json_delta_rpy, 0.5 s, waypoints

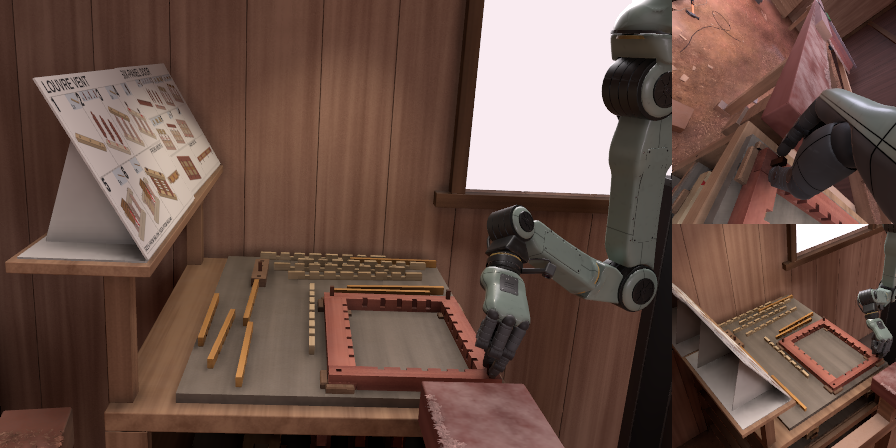R 391 220 68, 26 6 -96, 9 99 9, 7, tips 19 38 148, 21 75 150, 8 53 87, -13 48 79. Base. Camera 764 1267 592, -8 -96 -26, -100 7 5

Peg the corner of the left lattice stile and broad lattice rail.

{"arm": {"position": {"x": 28.1, "y": -36.6, "z": 34.1}, "rotation": {"roll": 0.0, "pitch": -0.1, "yaw": -5.8}, "grip": 0.08, "thumb": {"thumb_x": 0.0, "thumb_y": -2.0, "thumb_z": 0.0}, "index": {"index_x": -0.6, "index_y": 0.4, "index_z": 0.0}, "middle": {"middle_x": 0.2, "middle_y": -0.3, "middle_z": 1.4}, "ring": {"ring_x": 0.0, "ring_y": 0.3, "ring_z": -0.4}}, "base": {"forward": 0.1, "left": 0.0, "turn_left": 0.0}}
